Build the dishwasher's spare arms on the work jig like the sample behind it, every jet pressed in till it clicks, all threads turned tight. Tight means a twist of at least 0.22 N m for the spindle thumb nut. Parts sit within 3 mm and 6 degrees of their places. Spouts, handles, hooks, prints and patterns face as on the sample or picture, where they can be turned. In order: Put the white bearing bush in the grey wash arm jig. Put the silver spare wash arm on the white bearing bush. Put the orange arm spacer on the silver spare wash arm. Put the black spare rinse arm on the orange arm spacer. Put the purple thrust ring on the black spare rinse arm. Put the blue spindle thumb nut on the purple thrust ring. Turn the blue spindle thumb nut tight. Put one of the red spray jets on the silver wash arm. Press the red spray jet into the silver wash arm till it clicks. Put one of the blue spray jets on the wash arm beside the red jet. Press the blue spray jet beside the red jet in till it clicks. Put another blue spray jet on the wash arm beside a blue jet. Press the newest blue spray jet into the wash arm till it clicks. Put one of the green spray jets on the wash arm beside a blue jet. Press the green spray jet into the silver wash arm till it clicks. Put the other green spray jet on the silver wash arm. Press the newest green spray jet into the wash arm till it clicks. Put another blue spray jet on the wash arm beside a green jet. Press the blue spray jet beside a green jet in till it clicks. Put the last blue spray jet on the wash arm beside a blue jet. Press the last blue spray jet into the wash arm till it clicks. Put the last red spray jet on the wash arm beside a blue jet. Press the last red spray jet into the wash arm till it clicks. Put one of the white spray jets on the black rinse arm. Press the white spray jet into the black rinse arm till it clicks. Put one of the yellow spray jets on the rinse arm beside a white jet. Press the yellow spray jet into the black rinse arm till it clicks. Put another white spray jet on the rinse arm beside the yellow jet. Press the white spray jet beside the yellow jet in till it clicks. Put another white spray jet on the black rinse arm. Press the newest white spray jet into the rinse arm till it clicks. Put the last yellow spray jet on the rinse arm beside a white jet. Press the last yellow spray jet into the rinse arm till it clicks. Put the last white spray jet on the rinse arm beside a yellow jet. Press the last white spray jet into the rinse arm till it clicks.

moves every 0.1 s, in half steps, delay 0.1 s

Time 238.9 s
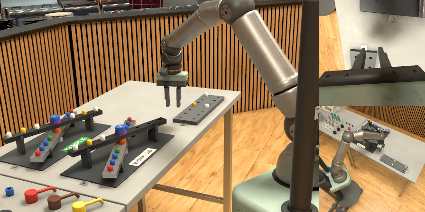C519 R512634639500600500404500528030e556538569

R569514582
R569514582
R569516582
R569516582
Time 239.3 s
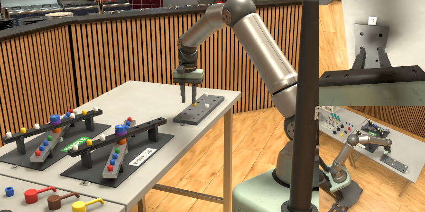C519 R529638660500600500404500528030e559543580

R569516582
R566516577
R548522558
R527526533
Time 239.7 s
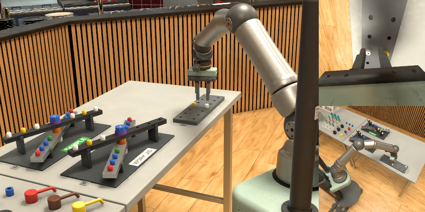C519 R542642674500600500404500528030e563550592

R511518514
hold
R500500500
hold
R500502500
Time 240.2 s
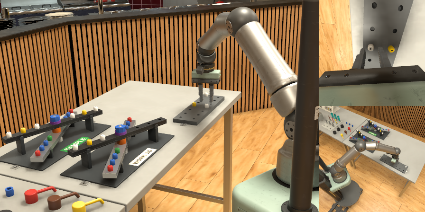C519 R543644675500600500404500528030e563552594

R500510498
R502518498
R502520500
R502518500
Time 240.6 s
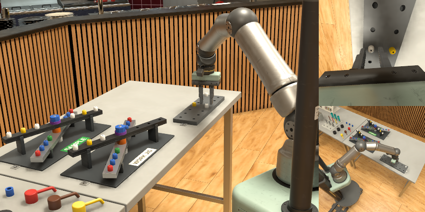C519 R543647675500600500404500528030e563552594

R502516500
R500510500
R500506500
hold
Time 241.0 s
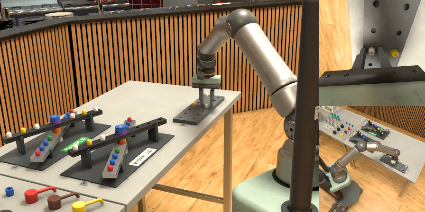C519 R543649675500600500404500528030e563553595

hold
R500500500500500500470
hold
hold
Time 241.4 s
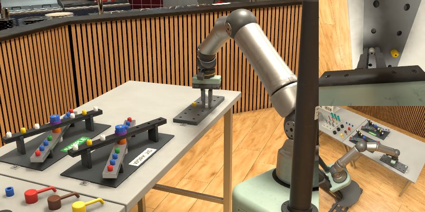C519 R543649675500600500404500528015e563553595

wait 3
R500484500
R497470496
R486462482
R471466465
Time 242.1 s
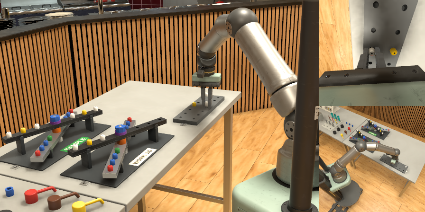C519 R542644673500600500404500528015e563550592

R454470442
R442478426
R439480418
R437480419
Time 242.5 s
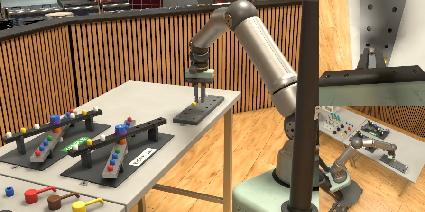C519 R530638658500600500404500528015e560543581

R437480419
R437482419
R437482419
R437480419
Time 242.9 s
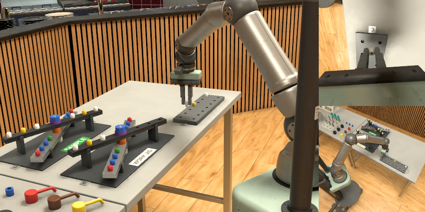C519 R518635642500600500404500528015e558537569

R437480419
R437482419
R437480419
R437480419
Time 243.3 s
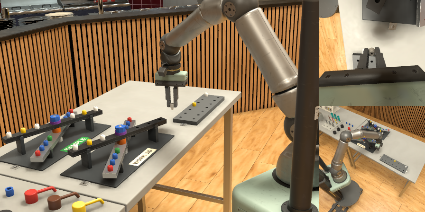C519 R503630624500600500404500528015e556533559

R437480421
R435482421
R435482419
R437482419
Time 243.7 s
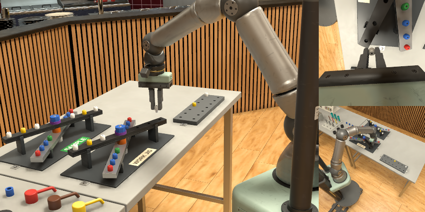C519 R489626606500600500404500528015e553532552

R442494426
R451512436
R468530460
R486538482
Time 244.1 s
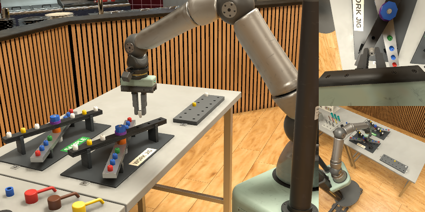C519 R477626591500600500404500528015e549534548

R497526495
hold
hold
hold
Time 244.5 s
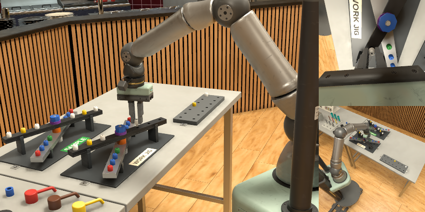C519 R476631589500600500404500528015e548535548

hold
R500502502
R500506502
R502510500
R502510500
R500510500
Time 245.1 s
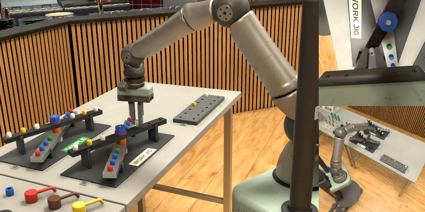C519 R477632590500600500404500528015e547535548

hold
hold
hold
R500502500
R500506500500500500510
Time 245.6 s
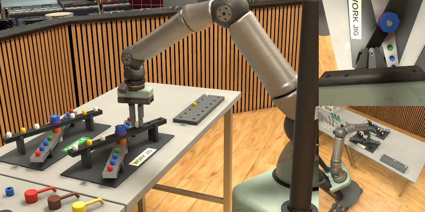C519 R477633590500600500404500528015e547535548

hold
hold
hold
R500498500
R500490500
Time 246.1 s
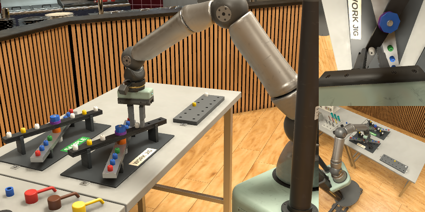C519 R477634590500600500404500528025e547535548

R500482500
R500482500
R500486498
R500492498
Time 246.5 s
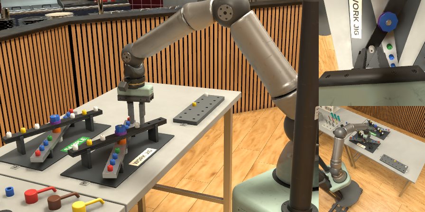C519 R477631590500600500404500528025e548535548

hold
hold
R500500500500500500475
R500502500
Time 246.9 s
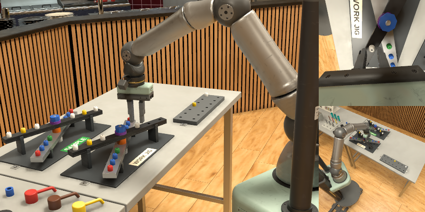C519 R477630589500600500404500528019e548534548

hold
hold
R500506500
R500514500
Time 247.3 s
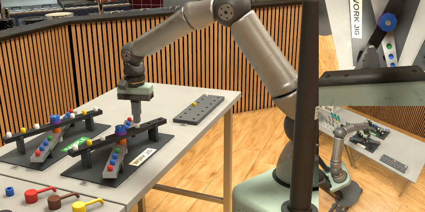C519 R476631589500600500404500528000e548535548

R500518500
R500526500
R500530500
R500534500
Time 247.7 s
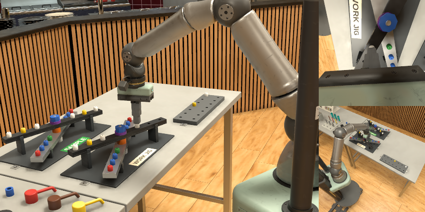C519 R477631589499600500404499528000e548535548

hold
hold
R500516500
R500496500
R500476500
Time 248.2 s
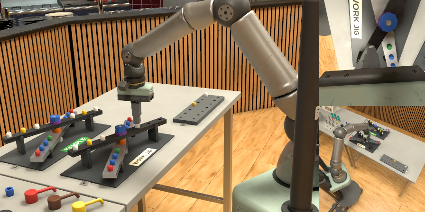C519 R477631589500600500404500528000e548535548

R503462504500500500530
R518478529
R532500559
R544512579
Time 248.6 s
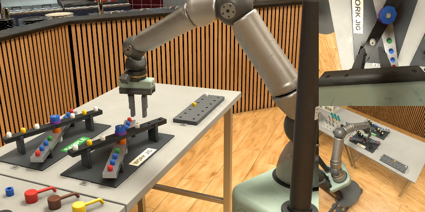C519 R480627596500600500404500528030e550534550

R550514586
R553514591
R553516591
R553516591
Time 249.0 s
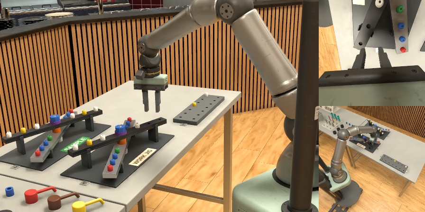C519 R492630616500600500404500528030e552535558

R553514591
R553514591e498518541
R553516591
R552516590
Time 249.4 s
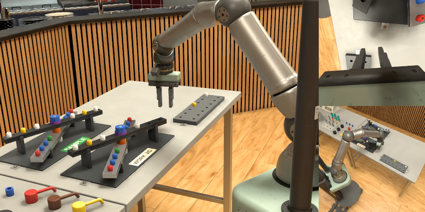C519 R504633636500600499404500528030e552539568

R553514591
R552514590
R552516590
R553516591
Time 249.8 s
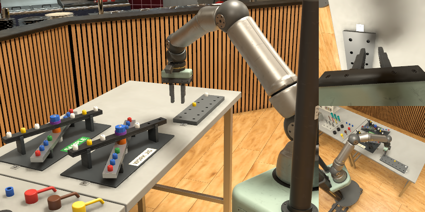C519 R516636657500600500404500528030e554546581

R553514591
R552514590
R547516584
R535522564
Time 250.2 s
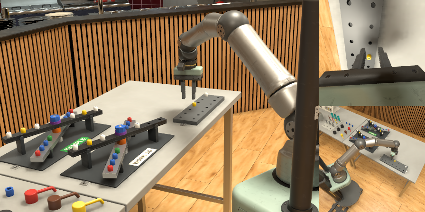C519 R528640678500600499404500528030e557557595

R522526537
R509518515
hold
hold
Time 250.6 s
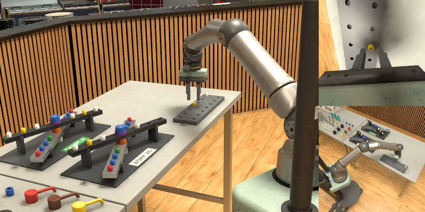C519 R530643681500600500404500528030e558561599

R500500500
hold
R500506500
R502516498
R504522497
R502520500
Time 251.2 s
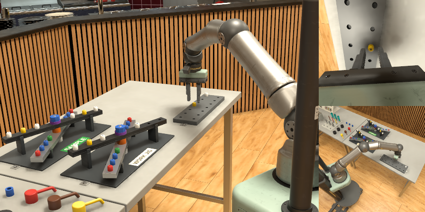C519 R531646681500600500404500528030e558561599

R502516500
R500514500
R500508500
R500504500
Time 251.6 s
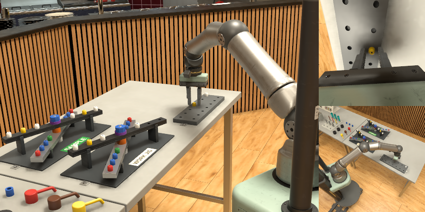C519 R531649681500600500404500528030e558562600

R500502500500500500470
hold
R500500500
hold
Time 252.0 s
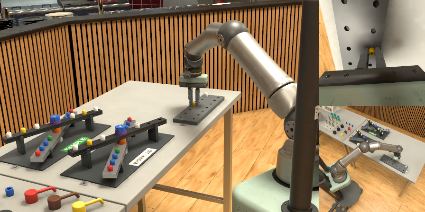C519 R531649681500600500404500528015e557562600

hold
hold
R500484500
R499468496
R490462482
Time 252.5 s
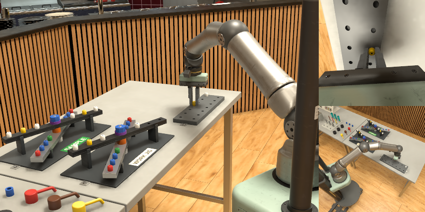C519 R531645680500600500404500528015e558561599

R478466462
R465470438
R457474419
R454478411
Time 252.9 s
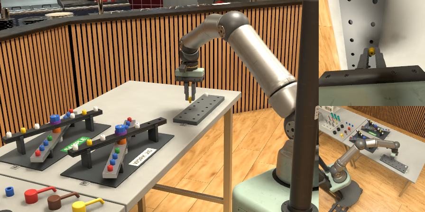C519 R522638665500600500404500528015e556551589

R454478411
R452478412
R452478410
R452478412
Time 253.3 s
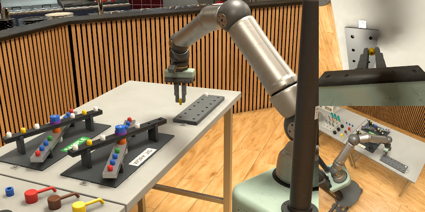C519 R512634645500600500404500528015e554542575

R452478412
R452478412
R454478411
R454478411
